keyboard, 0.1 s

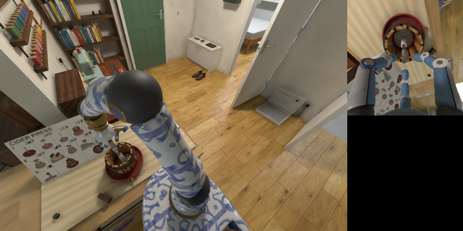R -305 587 316, -3 100 -3, -36 -4 -93, 43, tips 0 -29 147, 26 15 146, -26 15 147. Base. Camera 856, 0 75 66, 100 0 0

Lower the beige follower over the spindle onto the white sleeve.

> d9 r8 w2 i1 l1
